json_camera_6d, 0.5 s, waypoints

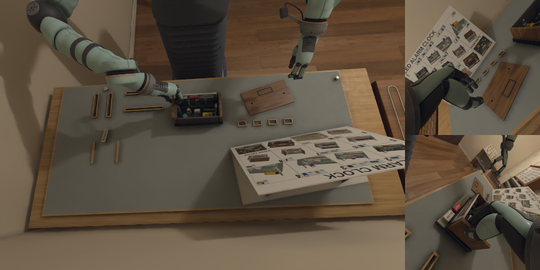R -100 -119 658, 8 34 94, 100 -6 -6, 4, tips 12 31 104, 17 47 105, 3 48 105. L 285 -206 610, 4 26 96, 4 -96 26, 21, tips 13 -23 105, 18 -56 106, 3 -56 105. Base. Camera 682, -5 -26 -96
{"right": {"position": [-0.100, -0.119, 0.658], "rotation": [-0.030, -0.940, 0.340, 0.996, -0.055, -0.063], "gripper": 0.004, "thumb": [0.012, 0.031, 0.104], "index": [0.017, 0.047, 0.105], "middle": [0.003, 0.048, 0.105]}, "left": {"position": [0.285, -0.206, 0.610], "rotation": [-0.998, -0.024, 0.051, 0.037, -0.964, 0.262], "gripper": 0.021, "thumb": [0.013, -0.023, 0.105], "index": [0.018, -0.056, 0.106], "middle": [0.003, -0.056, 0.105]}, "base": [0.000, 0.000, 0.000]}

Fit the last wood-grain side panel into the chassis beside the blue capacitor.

{"right": {"position": [-0.100, -0.120, 0.663], "rotation": [-0.030, -0.940, 0.340, 0.996, -0.055, -0.063], "gripper": 0.000, "thumb": [0.014, 0.039, 0.102], "index": [0.017, 0.042, 0.103], "middle": [0.003, 0.045, 0.104]}, "left": {"position": [0.285, -0.206, 0.610], "rotation": [-0.998, -0.024, 0.052, 0.037, -0.964, 0.262], "gripper": 0.020, "thumb": [0.013, -0.023, 0.105], "index": [0.018, -0.057, 0.106], "middle": [0.003, -0.056, 0.105]}, "base": [0.000, 0.000, 0.000]}
